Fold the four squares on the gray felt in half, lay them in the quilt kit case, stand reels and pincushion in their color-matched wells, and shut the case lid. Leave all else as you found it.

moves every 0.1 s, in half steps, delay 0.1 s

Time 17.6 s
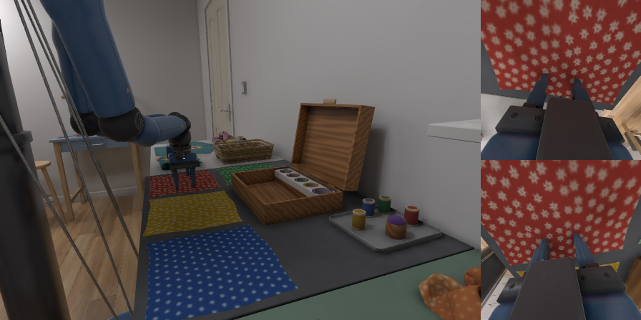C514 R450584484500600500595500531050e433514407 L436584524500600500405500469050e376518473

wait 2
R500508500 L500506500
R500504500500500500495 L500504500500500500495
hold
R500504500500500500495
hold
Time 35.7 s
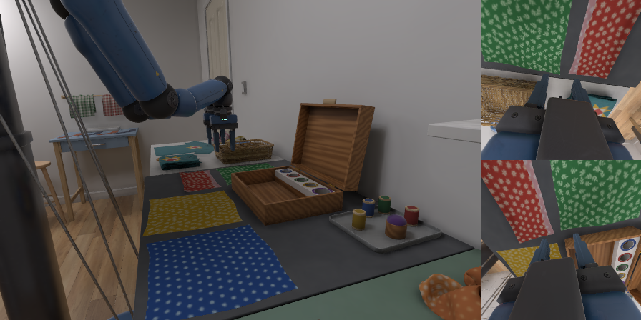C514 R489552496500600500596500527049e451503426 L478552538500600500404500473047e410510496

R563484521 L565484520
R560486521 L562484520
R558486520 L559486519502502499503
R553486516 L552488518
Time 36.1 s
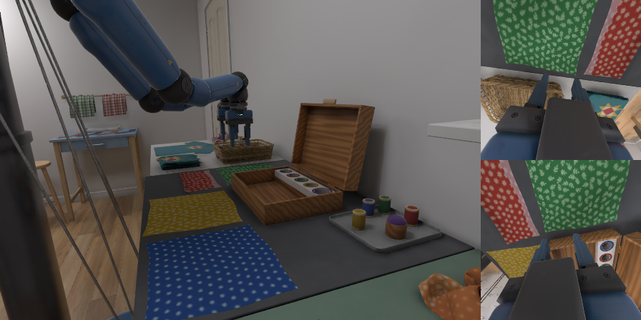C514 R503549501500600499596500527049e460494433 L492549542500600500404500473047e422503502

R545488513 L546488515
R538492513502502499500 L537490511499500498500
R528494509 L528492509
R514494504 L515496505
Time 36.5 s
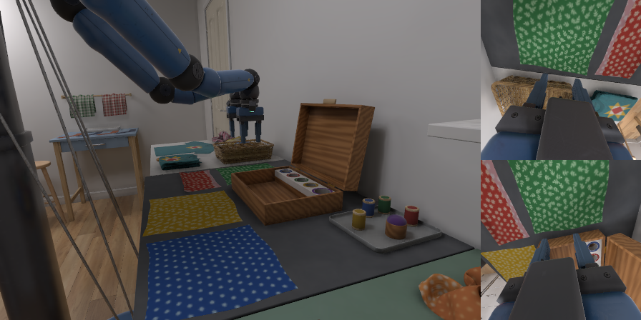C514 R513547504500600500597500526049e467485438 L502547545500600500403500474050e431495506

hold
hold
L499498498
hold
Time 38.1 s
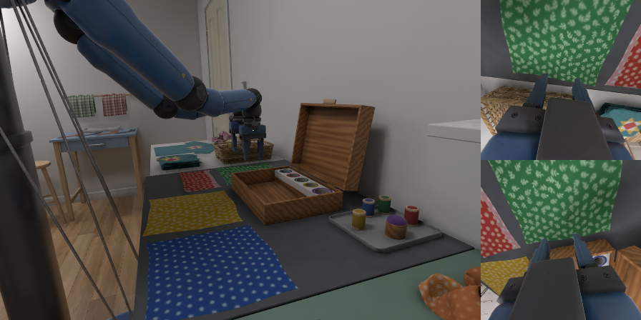C514 R514565504500600500597500526049e469499439 L503565546501600500403501474050e433509507

R500536500e501538502 L500538500e500540500
R500538500e500538500 L500538500e500538500
R500536500e500538500 L500536500e500538500
R500532500e500540500 L500530500e500538500
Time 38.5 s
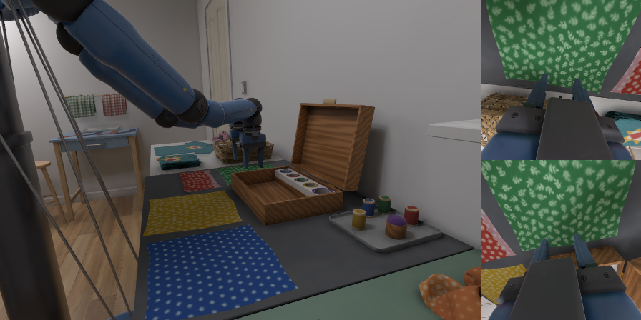C514 R514574504500600500597500526049e469508439 L503574546501600500403501474050e433518507

R500522500e500536500 L500520500e500536500
L500508500
hold
hold
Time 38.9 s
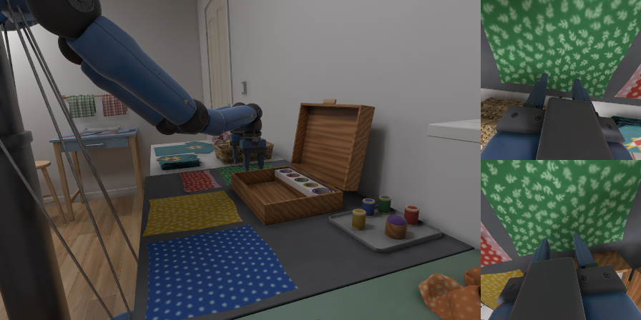C514 R514578505500600500597500526049e469515439 L503578546501600500403501474050e433524507

hold
hold
R497510499 L499512498
R497518499 L497520499501500502500
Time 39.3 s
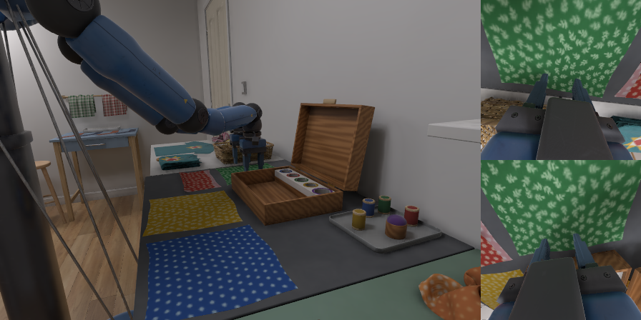C514 R514578505500600500597500526049e469514439 L503578546501600500403501474050e433524507

R497522499 L497522499
R498520501 L500520500
R500516500 L500518500
R500512500 L500512500
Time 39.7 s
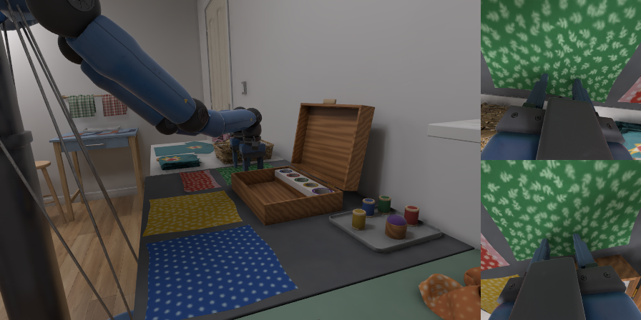C514 R514583505500600500597500526049e469514439 L503583546500600500403500474050e433524506

R500510500 L500508500
R500508500 L500506500
hold
L500506500
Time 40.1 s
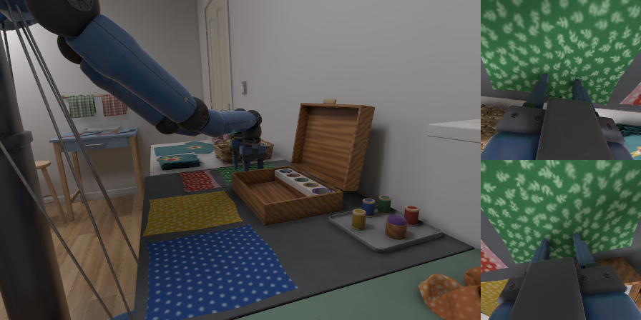C514 R514584505500600500597500526049e469513440 L503584546500600500403500474050e433524507

hold
R500504500498500501494 L500506500500500500492
hold
hold
hold
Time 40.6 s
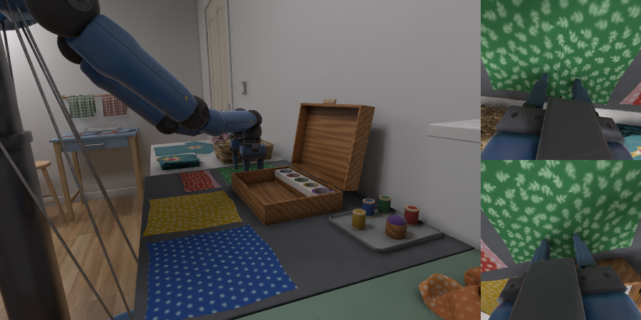C514 R514584505500600500597500526049e469513440 L503584546500600500403500474050e433524507

R499504498500500500500
hold
R500504500500500500493 L500506500500500500493
hold
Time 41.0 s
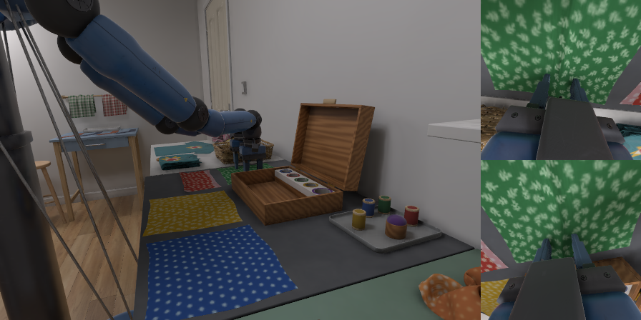C514 R514584505500600500597500526043e469513440 L503584546500600500403500474043e433524507

hold
hold
R500504500500500500492 L500506500500500500492
hold
hold
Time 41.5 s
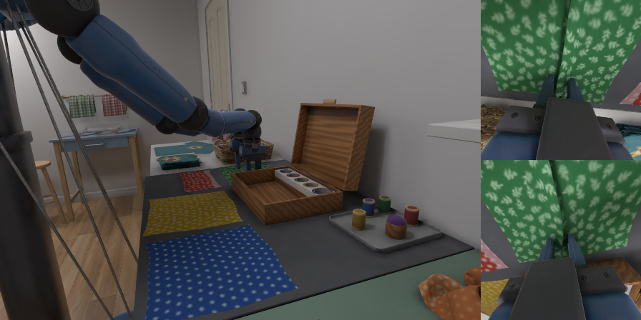C514 R514584505500600500597500526028e469513440 L503584546500600500403500474028e433524507

hold
R502504499498500501493 L500506500500500500493
hold
hold
hold
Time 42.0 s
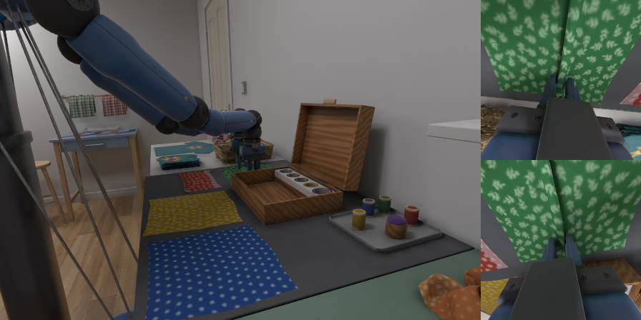C514 R514584505500600500597500526021e469513440 L503584546500600500403500474022e433524507

hold
R500504500500500500493 L500506500500500500493
hold
hold
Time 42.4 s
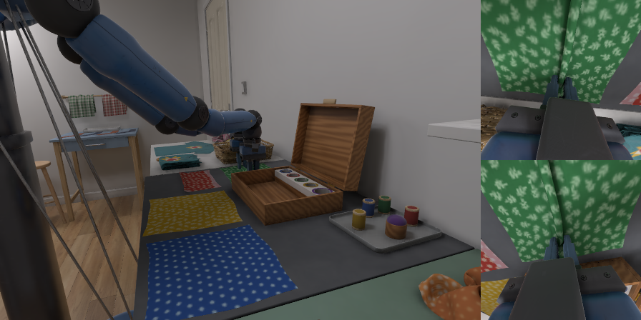C514 R514584505500600500597500526015e469513440 L503584546500600500403500474015e433524507

hold
R500504500500500500494 L500506500500500500494
hold
hold
hold
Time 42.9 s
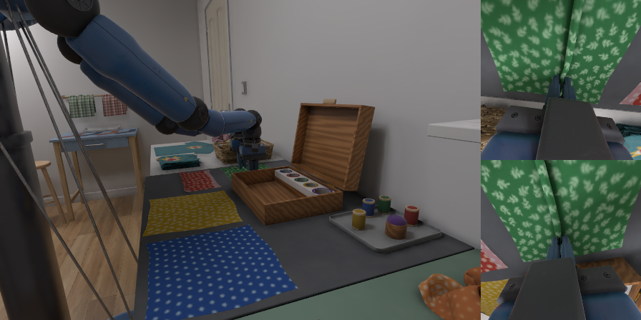C514 R514584505500600500597500526007e469513440 L503584546500600500403500474010e433524507

R500504500500500500495 L500506500500500500495
L500506500500500500495
hold
R501504497
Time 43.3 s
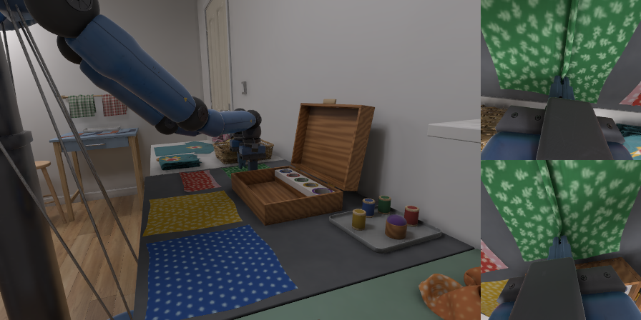C514 R514584505500600500596499526003e469513440 L503584545500600500403500474004e433524506

hold
hold
L499506503500500500490
hold
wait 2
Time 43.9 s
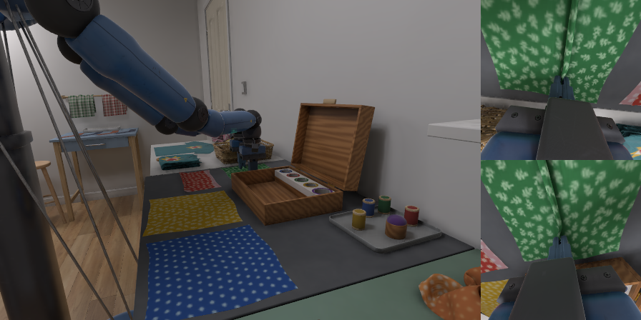C514 R514584505500600501596500526003e469514440 L503584545500600500403500474004e433524506

hold
hold
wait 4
R501494497 L501496502
R503484498499500498500 L501486502
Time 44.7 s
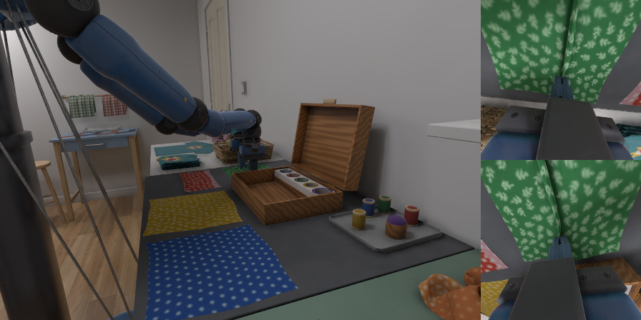C514 R514584505500600501596500526003e469514440 L503584545500600500403500474002e433524506

R503476498 L501474502502500499500
R502468499499500498500 L501466502502498496500
R502464499500498496500 L500464500
R503462501 L500462500501498497500
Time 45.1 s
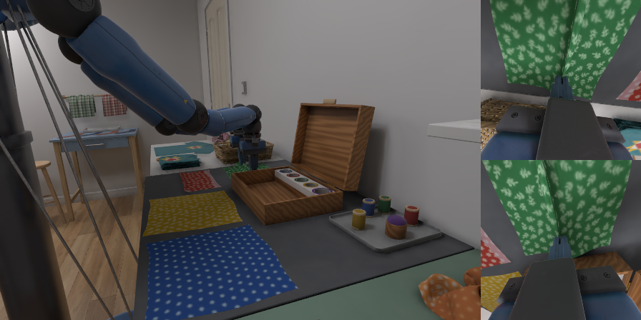C514 R514578505502600500596498526002e468515439 L503578546502600501404502473002e433525506

R504464500501498497500 L501462502501498495500
R505464501501498495500 L502464503
R507464500501500495500 L504464502502500496500
R507462500500500493500 L506460503503498494500
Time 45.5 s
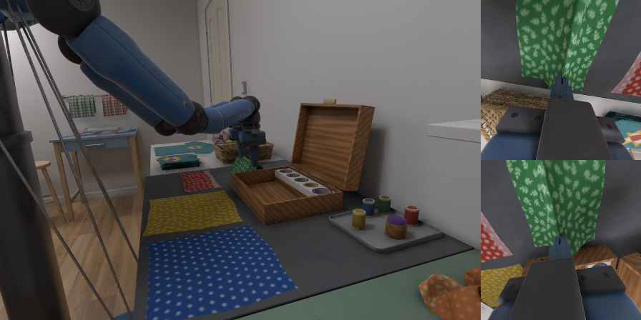C514 R515570505505600502596494528002e467516438 L504570546505600502404505472002e432525506

R511458503502498492500 L508458502502498492500
R514456504503498489500 L512456505503498489500
R516456504503498489500 L513454506503498489500
R516458504503498489500 L513456506503498489500
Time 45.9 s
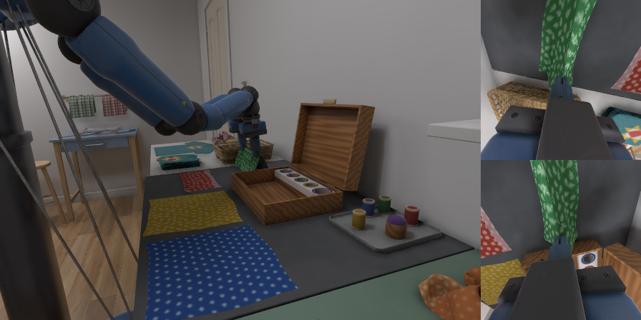C514 R518560506512599504595487529002e467516438 L506561547512599504405513471002e432525506

R516460504503498489500 L515460505504498491500
R514464504501498490500 L514464504504498491500
R511470503502500492500 L511470503502500492500
R508476502501500495500 L506478503501500495500
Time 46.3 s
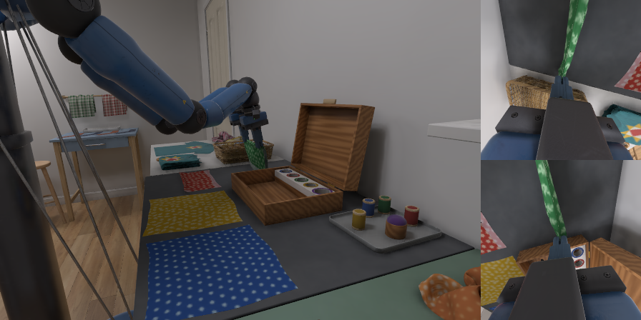C514 R522552507520598506593480530002e467515439 L509552547519598506407520470002e433524507

R504488500 L501488502
hold
R502500499 L500500500
hold
